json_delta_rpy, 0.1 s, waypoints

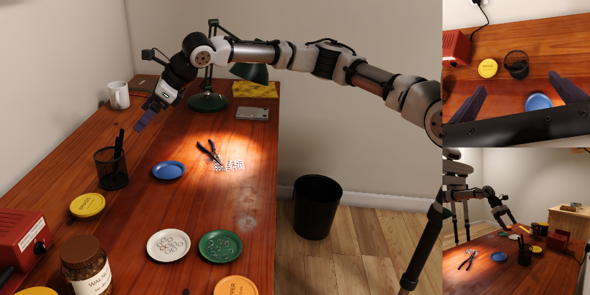R 936 -89 210, 65 12 -75, 18 -98 0, 110. Camera 610 672 596, 14 -85 -51, -99 -16 0

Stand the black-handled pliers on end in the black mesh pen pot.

{"arm": {"position": {"x": -18.5, "y": -3.9, "z": 9.0}, "rotation": {"roll": 0.0, "pitch": 0.5, "yaw": 0.5}}}
